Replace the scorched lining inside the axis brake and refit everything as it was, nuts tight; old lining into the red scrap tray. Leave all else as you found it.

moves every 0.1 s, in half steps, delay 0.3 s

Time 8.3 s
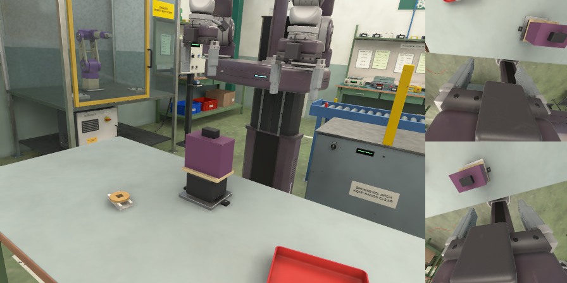C519 R491523470500600501423499564094e500415518 L552528429500600501423500564094e568414466

R491498511 L489502507
R481500518 L477510510
R466500534 L456518517500498500500
R448498550 L436524523500496500500
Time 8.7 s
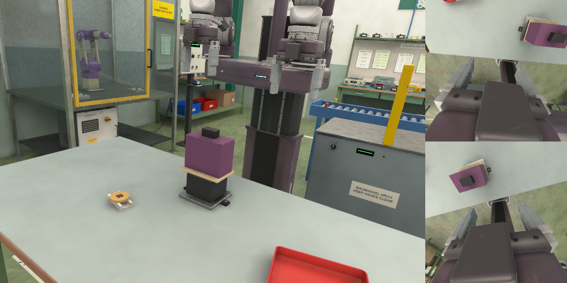C519 R491522471500600501423499564094e500415518 L551528429500600501423500564094e568414465

R435498563 L420530531499496502500
R429500571 L413534536499496502500
R428500573 L410536536499496502500
R428500573 L412536535500496503500
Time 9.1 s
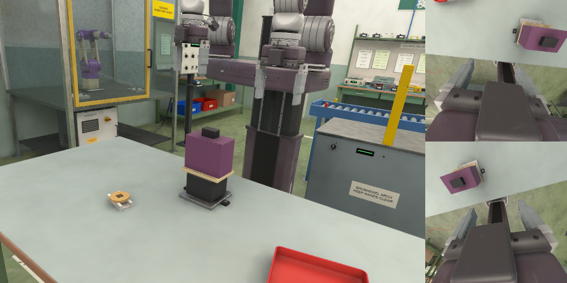C519 R480522481501600501423500564094e497413524 L539534434501600501422500562094e560417463

R427498570 L412536535500494503500
R429498571 L413536533
R428498573502500504500 L418534533500496503500
R429500571 L429528528500496503500
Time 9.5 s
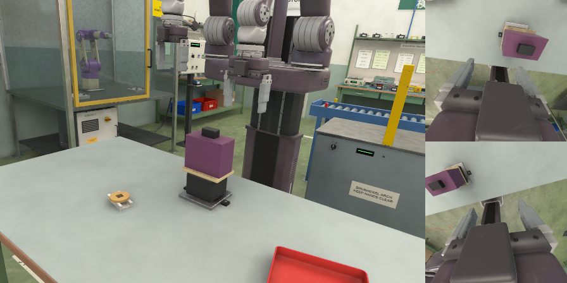C519 R465523496501600500423501564094e492412531 L520542441501600500419501559094e545424462

R428500573503500502500 L448520520
R428498573 L469512514500498503500
R430498570 L487504507
R433498569
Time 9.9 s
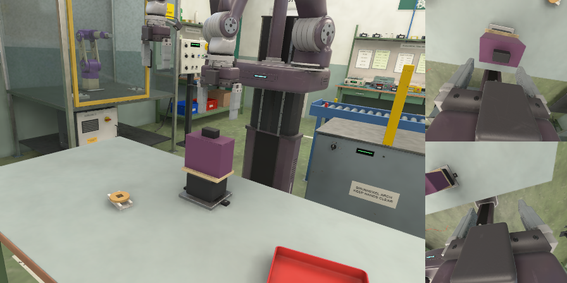C519 R449523511501600500423501564094e486412537 L504548446501600500418501557094e534430464

R437498565
R444498558
R459498542
R477498526
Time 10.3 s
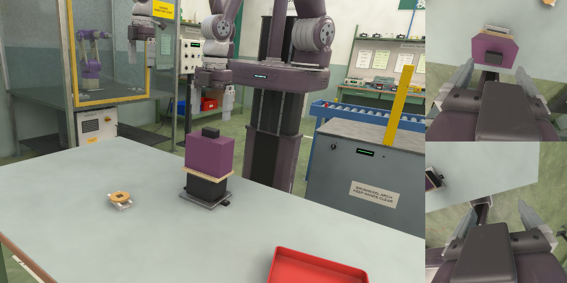C519 R434523525501600500423501564094e478414541 L502549447500600500418500557094e533431464

R490498513
hold
hold
hold
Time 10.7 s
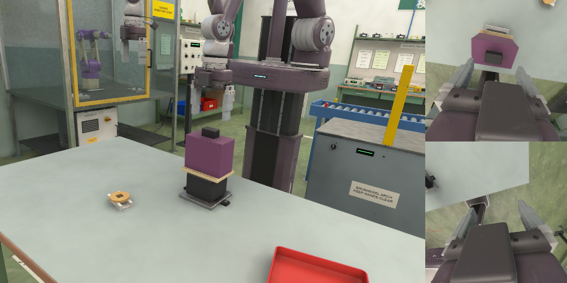C519 R427523531501600501423500564094e475415543 L502549447500600500418500557094e533431464

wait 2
R504496501 L504498501
R506496499 L506498499
R506496499
hold
